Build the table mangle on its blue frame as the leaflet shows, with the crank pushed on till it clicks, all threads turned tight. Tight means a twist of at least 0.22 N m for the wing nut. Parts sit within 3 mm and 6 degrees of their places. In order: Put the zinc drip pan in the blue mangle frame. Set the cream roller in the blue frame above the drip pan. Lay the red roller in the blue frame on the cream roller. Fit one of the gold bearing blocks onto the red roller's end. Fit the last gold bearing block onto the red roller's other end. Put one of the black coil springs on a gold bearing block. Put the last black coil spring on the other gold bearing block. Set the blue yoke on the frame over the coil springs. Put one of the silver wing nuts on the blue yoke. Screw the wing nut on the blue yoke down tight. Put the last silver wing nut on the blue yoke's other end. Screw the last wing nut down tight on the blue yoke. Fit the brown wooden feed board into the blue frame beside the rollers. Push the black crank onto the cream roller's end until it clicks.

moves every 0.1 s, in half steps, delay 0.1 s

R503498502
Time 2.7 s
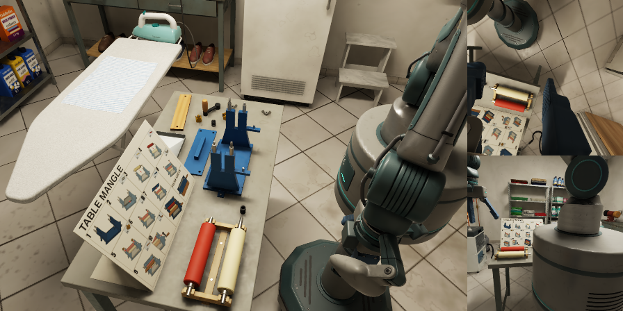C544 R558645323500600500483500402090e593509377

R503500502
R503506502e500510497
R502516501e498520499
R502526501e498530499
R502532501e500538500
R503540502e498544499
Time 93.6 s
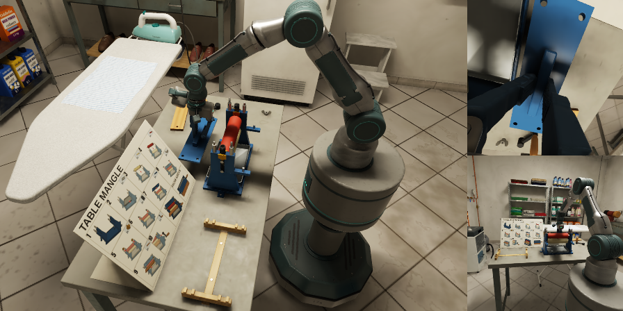C544 R465700488493600500402493521017e554585479

R515382493500504510500
R520384490500504510500
R524386487500504510500
R533390482500502507500
R542394476500502507500
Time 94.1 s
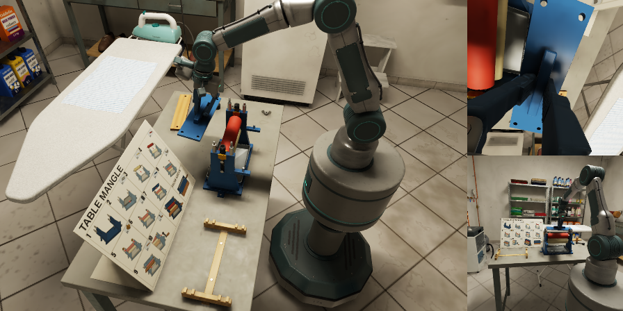C544 R469674486485599501404485524017e568576477

R557404469499500504500
R571420462499498502500
R586450456498496496500
R592480450498496489500
R587506454497494483500
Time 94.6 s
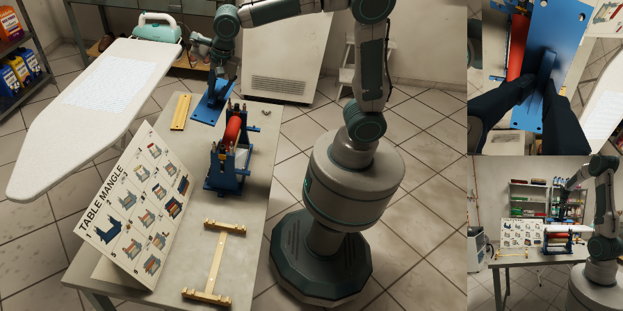C544 R484653478481598501404482523017e589569474

R574520462498494482500
R558528470498496482500
R546528477500498483500
R533520484499498487500
R521512491500498493500
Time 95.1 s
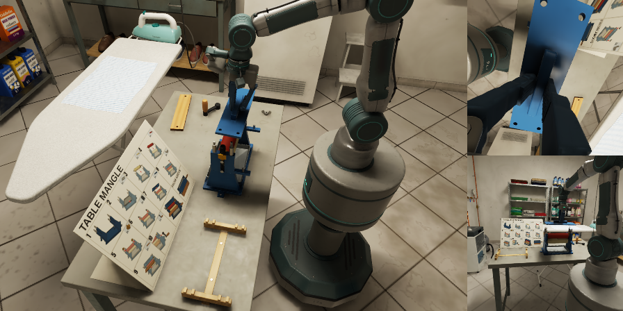C544 R501658469496600499402496520017e596567472

R513502495501498496500
hold
hold
R502496501
hold
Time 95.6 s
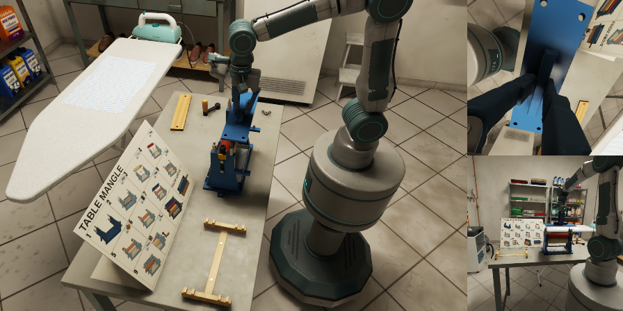C544 R504661467499600500402499519017e596568472

hold
hold
R503496502
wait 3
R486498502
R469502505
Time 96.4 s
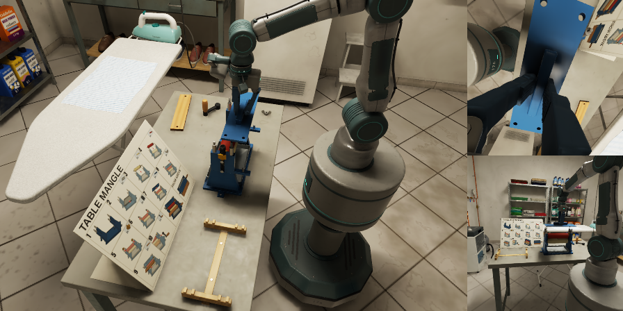C544 R503661467499600500402499519017e595568472

R458506507497500500500
R461506506
R477510505
R490518503
R500522500
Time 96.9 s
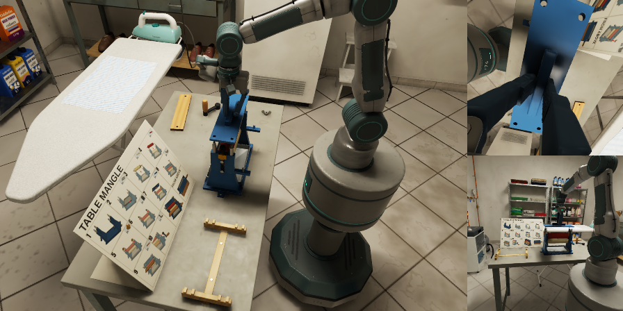C544 R495665469499600499402499519017e586570472

R503524500
R503520500
R502514501
hold
hold
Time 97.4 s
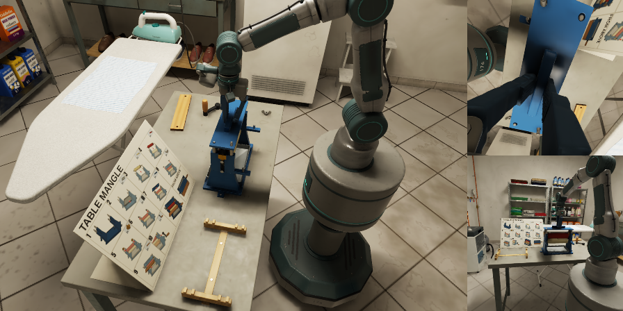C544 R495670469499600499402499519017e584570472

hold
hold
R503498500500500500511
hold
hold
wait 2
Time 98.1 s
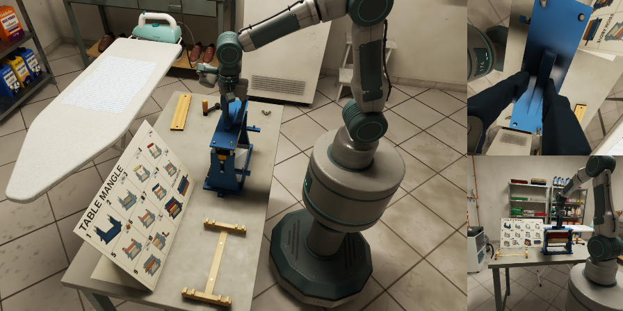C544 R495670469499600499402499519028e584570472

R502498501
R499498502
hold
hold
hold
R502472501
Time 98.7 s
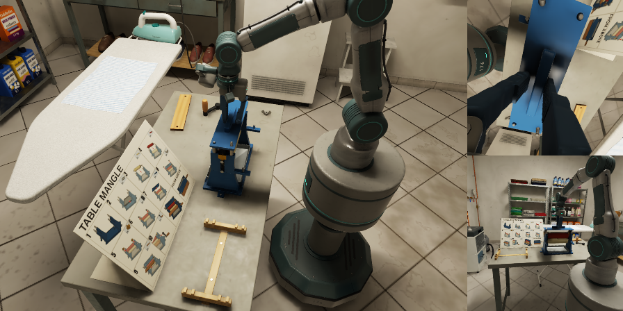C544 R495670469499600499402499519028e584570472

R502446504500500503532
R502424518500500507500
R501426540501498513500
R499454573502500511500
R499490600503502507500
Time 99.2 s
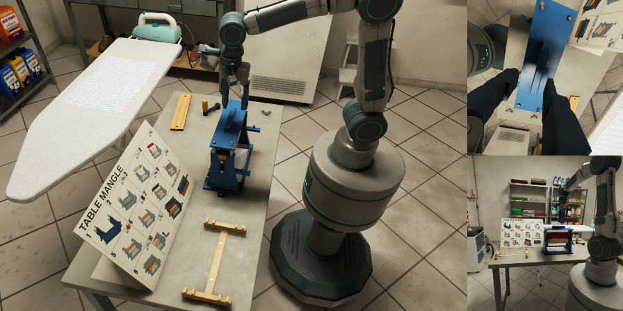C544 R494656474493600499402493518059e590569473

R498520612
R498532609503502500500
R500540606
R500544606504500498500
R501548604502500497500
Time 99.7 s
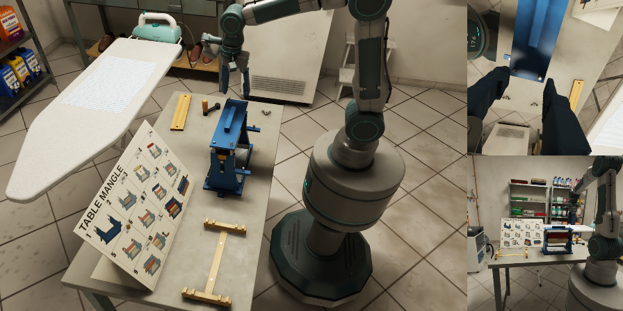C544 R493663502492600500402492520060e588569478

R500550603502500497500
R499552600502498497500
R501554599502496497500
R500558596504496498500
R500562596504496498500
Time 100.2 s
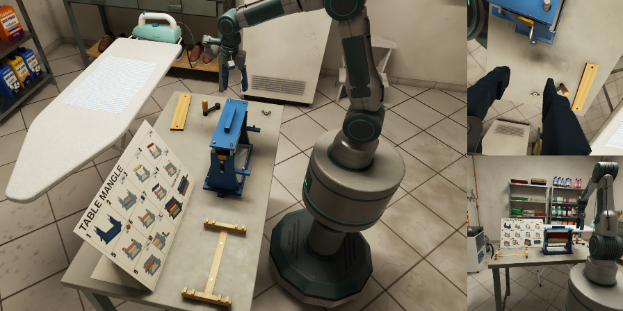C544 R493676528495600500402495518060e577574489

R500564593501494498500
R499566590501492498500
R498568585501492498500
R500570579501492498500
R501568567501492498500
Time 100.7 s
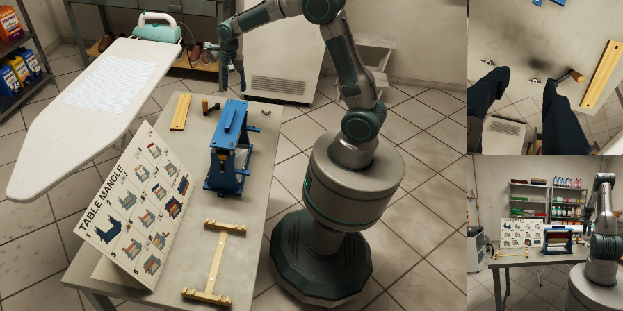C544 R492694551497600500401497512060e566583503

R502562553503492500500
R500554534501492498500
R499546522501492498500
R501534513500494497500
R501520506500496500500
